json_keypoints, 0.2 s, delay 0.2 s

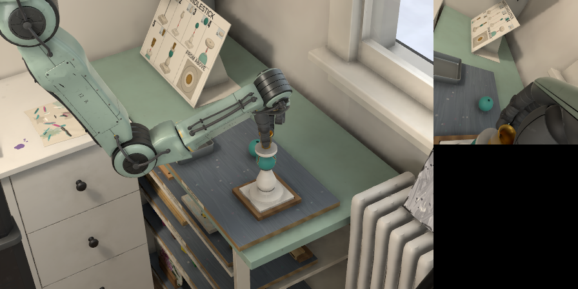R 597 -22 232, 1 0 -100, 55 83 0, 22, tips 20 35 149, 30 76 150, 8 76 150, -13 51 67. Camera -182 -1265 1356, 36 70 -62, 87 -49 -5
{"arm": {"points": [596.4, -22.1, 352.3, 585.5, -39.7, 232.2, 608.7, -4.5, 232.3], "thumb": [20.0, 34.9, 148.6], "index": [30.4, 76.3, 149.9], "middle": [8.5, 76.1, 149.6], "ring": [-13.5, 51.0, 67.2]}}

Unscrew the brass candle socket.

{"arm": {"points": [597.1, -21.8, 353.3, 596.4, -35.8, 233.4, 597.0, -8.6, 233.3], "thumb": [19.7, 49.7, 144.6], "index": [29.4, 69.3, 147.9], "middle": [7.8, 69.3, 146.9]}}
